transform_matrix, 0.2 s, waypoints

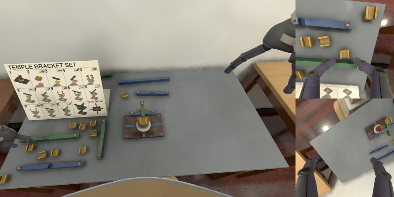R 353 -292 422, 0 0 -100, 49 87 -1, 126, tips 0 -74 146, 0 74 147. L 287 559 71, 0 0 -100, -19 98 0, 42, tips 0 29 146, 0 -29 147. Base. Head 0 54. Camera 89 2 702, 58 0 -82, 0 -100 0
right matrix: -0.872 0.490 -0.005 0.353 0.490 0.872 -0.004 -0.292 0.002 -0.006 -1.000 0.422; gripper: 0.126; thumb: 0.000 -0.074 0.146; index: 0.000 0.074 0.147
left matrix: -0.981 -0.194 0.001 0.287 -0.194 0.981 0.000 0.559 -0.001 0.000 -1.000 0.071; gripper: 0.042; thumb: 0.000 0.029 0.146; index: 0.000 -0.029 0.147
base: 0.000 0.000 0.000
head: 0.002 0.951

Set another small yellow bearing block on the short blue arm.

right matrix: -0.878 0.479 -0.004 0.353 0.479 0.878 0.000 -0.292 0.004 -0.002 -1.000 0.422
left matrix: -0.982 -0.189 0.002 0.287 -0.189 0.982 0.002 0.559 -0.003 0.002 -1.000 0.042; thumb: 0.000 0.030 0.146
base: 0.000 0.000 0.001
